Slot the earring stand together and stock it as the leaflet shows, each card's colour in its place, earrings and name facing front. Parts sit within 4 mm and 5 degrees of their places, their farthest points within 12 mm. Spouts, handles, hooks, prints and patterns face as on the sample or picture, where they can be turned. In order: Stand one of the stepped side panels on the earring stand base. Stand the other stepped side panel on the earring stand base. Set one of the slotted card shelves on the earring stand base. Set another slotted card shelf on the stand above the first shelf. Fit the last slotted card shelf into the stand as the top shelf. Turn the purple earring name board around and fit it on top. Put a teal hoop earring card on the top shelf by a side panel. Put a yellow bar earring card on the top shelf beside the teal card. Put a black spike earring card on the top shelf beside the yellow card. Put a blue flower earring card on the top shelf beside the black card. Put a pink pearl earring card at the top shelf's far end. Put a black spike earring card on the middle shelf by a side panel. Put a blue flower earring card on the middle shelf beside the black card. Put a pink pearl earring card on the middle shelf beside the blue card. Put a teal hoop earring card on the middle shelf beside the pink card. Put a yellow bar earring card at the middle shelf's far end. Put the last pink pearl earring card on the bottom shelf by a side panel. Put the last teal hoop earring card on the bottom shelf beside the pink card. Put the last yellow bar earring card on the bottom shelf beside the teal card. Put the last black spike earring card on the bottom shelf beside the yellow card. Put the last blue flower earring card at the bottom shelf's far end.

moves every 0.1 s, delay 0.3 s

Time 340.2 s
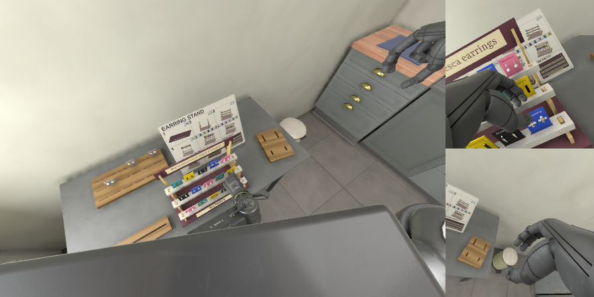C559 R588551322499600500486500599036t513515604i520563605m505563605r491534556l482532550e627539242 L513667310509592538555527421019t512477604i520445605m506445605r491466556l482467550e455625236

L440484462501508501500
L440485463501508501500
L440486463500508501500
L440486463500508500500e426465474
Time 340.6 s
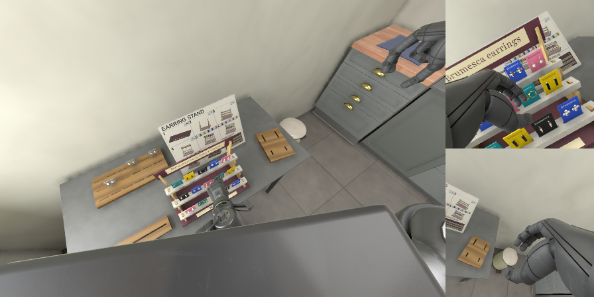C559 R588551322499600500486500599036t513515604i520563605m505563605r491534556l482532550e627539242 L497661300513592537548527416019t512477604i520445605m506445605r491466556l482467550e441625218

L440486462500508500500e425457478
L440487462500508500500e425448483
L440487462500508500500e428439488
L440487463500508500500e431431495
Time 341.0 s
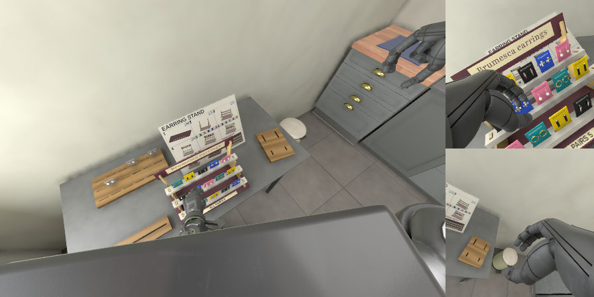C559 R588551322499600500486500599036t513515604i520563605m505563605r491534556l482532550e627539242 L478656288516592536540528412019t512477604i520445605m506445605r491466556l482467550e419616207

L441487463500508500500e436424503
L443488464500508500500e443421513
L446489466500507500500e452424522
L453490470500507500500
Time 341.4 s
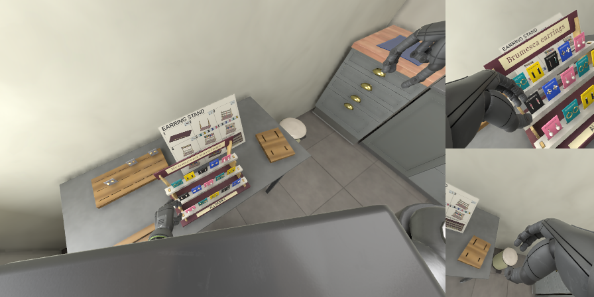C559 R588551323499600500486499599036t513515604i520563605m505563605r491534556l482532550e627539242 L459651275519592535531528409019t512477604i520445605m506445605r491466556l482467550e394598202

L461492475500506500500
L470494481500506500500
L479496487
L488498493500503500500
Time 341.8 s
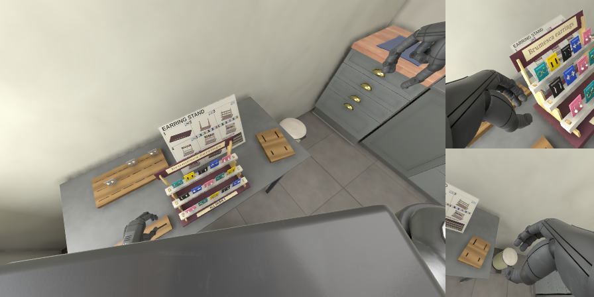C559 R588551323499600500486500599036t513515604i520563605m505563605r491534556l482532550e628539242 L441648264522592533524528407019t512477604i520445605m506445605r491466556l482467550e378573208

hold
hold
hold
hold
